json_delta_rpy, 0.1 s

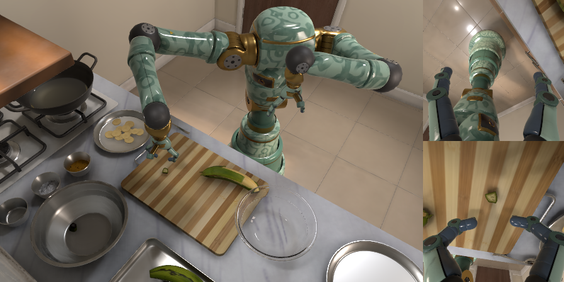R 328 -413 74, 1 0 -100, -45 -89 0, 31, tips 0 -21 84, 0 21 85. L 297 -60 182, 0 0 -100, 0 -100 0, 83, tips 0 50 96, 0 -49 97. Camera 901 -386 812, -64 12 -76, 17 99 2

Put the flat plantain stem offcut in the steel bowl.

{"right": {"position": {"x": 0.2, "y": 0.1, "z": -0.5}}}
